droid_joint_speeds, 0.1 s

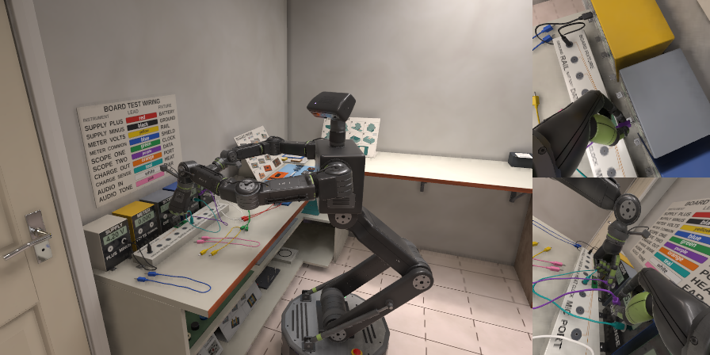R joints 86 40 -87 88 94 -24 -10, 614 -49 128, 31 37 -87, 53 69 49, 1, tips 14 35 124, 16 57 126, 7 45 64, -10 43 57, -22 41 52. L joints 83 10 -67 47 63 -83 116, 688 66 81, 18 -65 -74, -28 -75 59, 0, tips 14 -37 124, 16 -58 126, 6 -45 63, -10 -43 56, -22 -41 51. Torso joints 290. Base. Camera 203 1344 665, 8 -94 -32, -100 -7 -2

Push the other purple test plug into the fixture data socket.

[0.00, 0.00, 0.00, 0.01, -0.01, 0.00, 0.01, 0.99, 0.000, 0.000, 0.000, 0.000, 0.000, 0.000, 0.000, 0.000, 0.000, 0.000, 0.000, 0.000, 0.000, 0.000, 0.000, 0.03, -0.02, 0.01, -0.07, 0.01, 0.00, -0.05, 1.00, 0.010, -0.034, -0.021, 0.013, 0.029, -0.029, 0.000, 0.000, 0.000, 0.000, 0.000, 0.000, 0.000, 0.000, 0.000, 0.000, 0.000, 0.000, 0.00]
